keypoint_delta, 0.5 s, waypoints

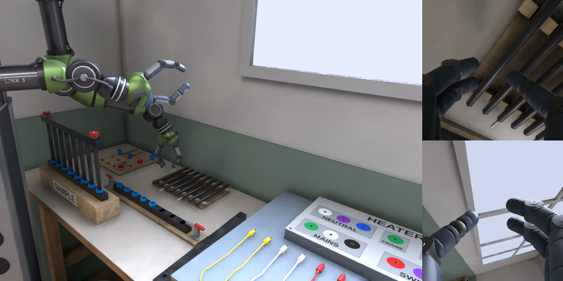R -73 118 804, 91 -25 34, -24 -97 -9, 30, tips 0 -24 146, 12 23 147, -12 23 147. L -168 545 1209, -3 100 -1, 98 3 -18, 30, tips 0 24 146, 12 -23 147, -12 -23 147. Base. Camera 619, 1 34 94, 100 -3 0

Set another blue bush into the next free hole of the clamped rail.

R500500500t500500500i500500500m500500500 L394501661493501528509501469t500500500i500500501m500500500 B500500500
